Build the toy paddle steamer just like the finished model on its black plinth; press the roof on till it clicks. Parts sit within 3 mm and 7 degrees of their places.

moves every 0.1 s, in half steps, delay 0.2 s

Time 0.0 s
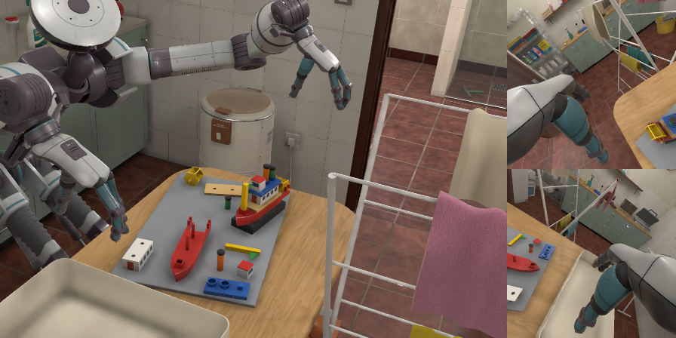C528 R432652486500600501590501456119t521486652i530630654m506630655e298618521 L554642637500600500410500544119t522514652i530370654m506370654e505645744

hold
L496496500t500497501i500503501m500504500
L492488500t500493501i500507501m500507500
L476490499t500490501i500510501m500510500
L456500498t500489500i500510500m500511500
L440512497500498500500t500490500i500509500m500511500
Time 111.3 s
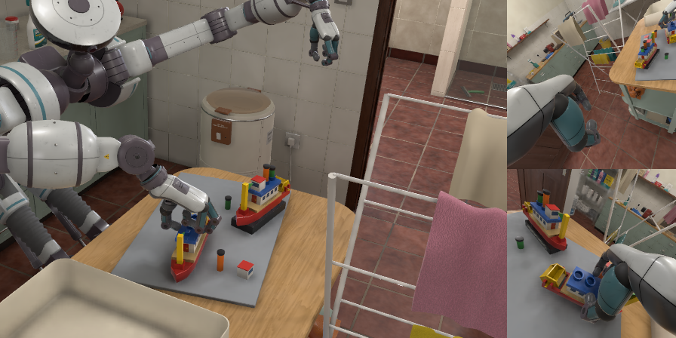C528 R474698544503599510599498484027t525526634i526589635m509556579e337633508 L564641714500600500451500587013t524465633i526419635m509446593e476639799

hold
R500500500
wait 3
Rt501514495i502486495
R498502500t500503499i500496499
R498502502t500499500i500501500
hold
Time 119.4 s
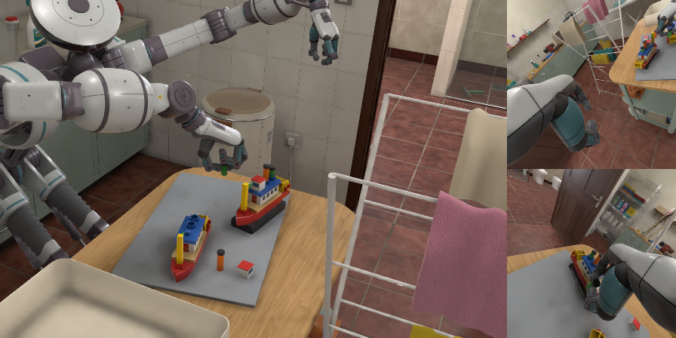C528 R492679590509600502600491504002t524539633i527570635m509554580e369610519 L564641715500600500451500587013t524465633i526419635m509446593e476639799

R450522389498564502500e455508489
R455536401498554502500e465516488
R463542416498544502500e475520489
R475544447498528504500
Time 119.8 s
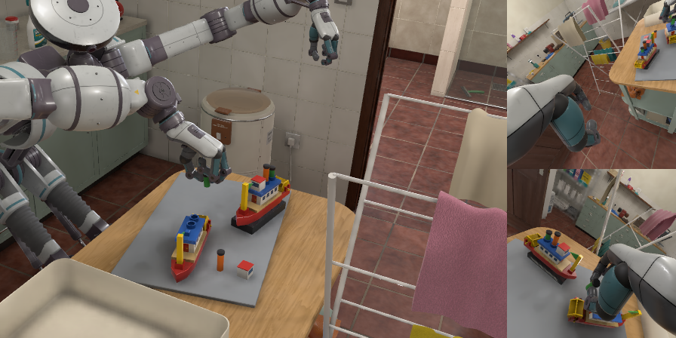C528 R482678569509600499592491462003t524539633i527570635m509556579e356610516 L564641714501600500451500587013t524465633i526419635m509446593e476639799

R489538477496514504500
R496524494496506502500
R498512500
hold
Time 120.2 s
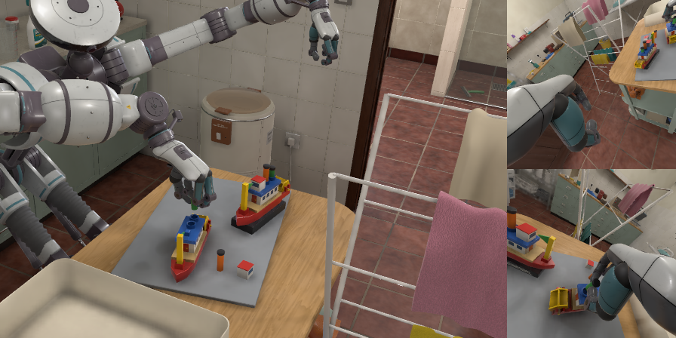C528 R475687554507600496578492438003t524539633i527570635m509556578e352614514 L564641714501600500451500587013t524465633i526419635m509446593e476639799

R500502498
hold
hold
R500500502500502500500
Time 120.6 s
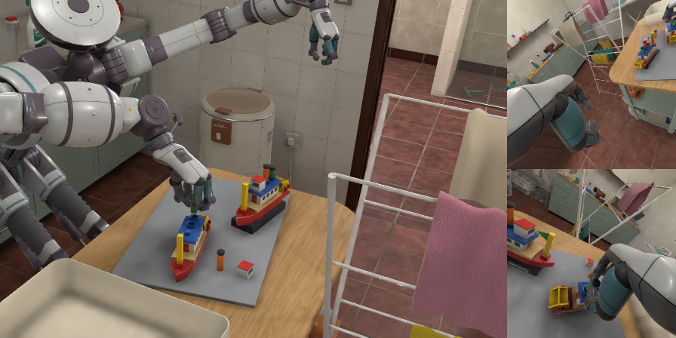C528 R475688554507600495577491437003t524539633i527570635m509556578e353614514 L564641714501600500451500587013t524465633i526419635m509446593e476639799

hold
R500500500
hold
hold
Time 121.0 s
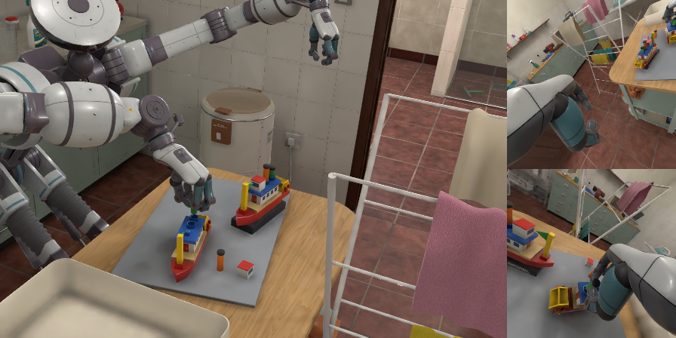C528 R475688554507600495577491436003t524539633i527570635m509556578e353614514 L564641714501600500451500587013t524465633i526419635m509446593e476639799

R502502498
R502506496500500502500
R502508496
R502508498
R500508500
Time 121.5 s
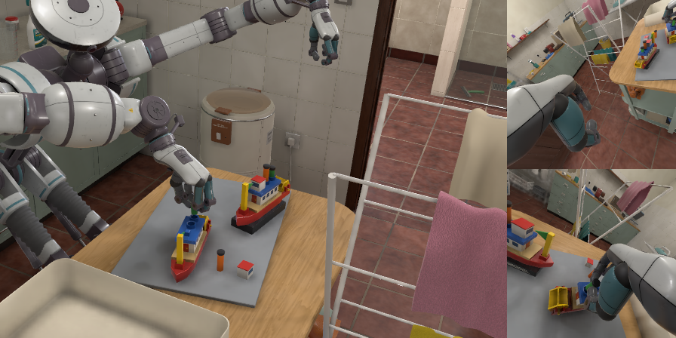C528 R475689553506600495577492436003t524539633i527570635m509556578e354614514 L564641714501600500451500587013t524465633i526419635m509446593e476639799

R500508500
R500510500
R500510500
R500510500
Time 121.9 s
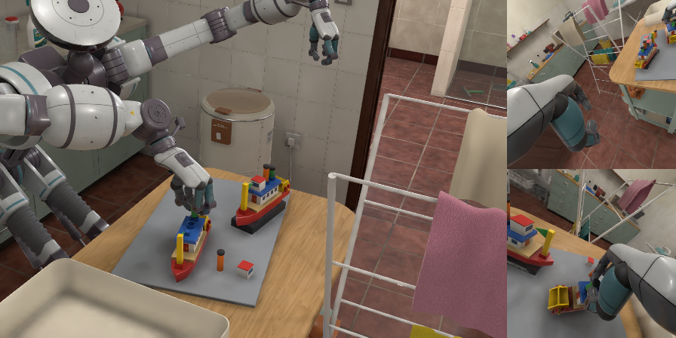C528 R476691553506600495577492436003t524539633i527570635m509556578e354614514 L564641714501600500451500587013t524465633i526419635m509446593e476639799

R500508500
R500508500
R500506500
R500504500
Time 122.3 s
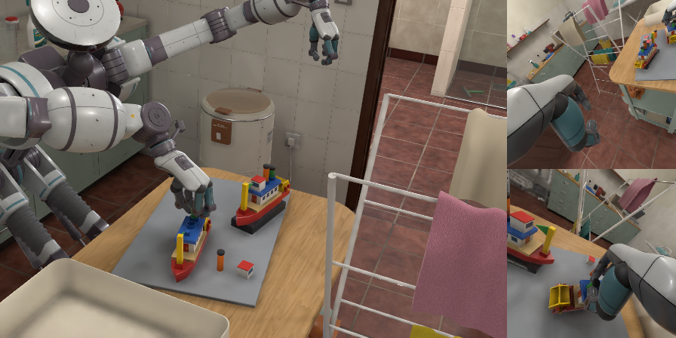C528 R476693553506600495577492436003t524539633i527570635m509556578e355615514 L564641714501600500451500587013t524465633i526419635m509446593e476639799

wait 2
Rt501503499i501496498
R500500500t500500501i500499500
Rt500499500i500501500
R500498500
